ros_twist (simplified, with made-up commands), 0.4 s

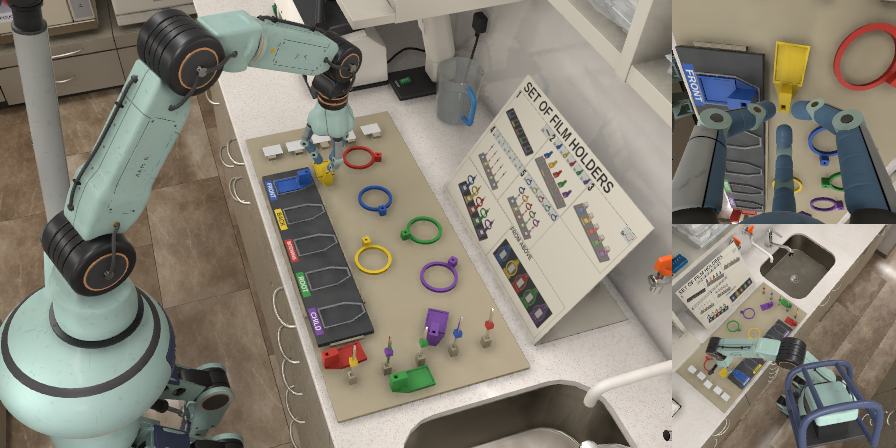R 444 203 73, -9 -1 -100, 90 -44 -7, 20, tips 0 -18 146, 15 9 146, -15 9 146. Base. Camera 145 -868 1086, 19 65 -74, 96 -29 -1

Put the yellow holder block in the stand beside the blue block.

twist: {linear: {x: -0.003, y: -0.009, z: -0.014}, angular: {x: -0.01, y: 0.02, z: -0.24}}
gripper: {position: 0.023}
thumb: {thumb_x: 0.000, thumb_y: -0.004, thumb_z: 0.003}
index: {index_x: 0.005, index_y: 0.004, index_z: 0.003}
middle: {middle_x: -0.004, middle_y: 0.001, middle_z: 0.002}
cmd_vel: {linear: {x: 0.000, y: 0.000}, angular: {z: 0.000}}
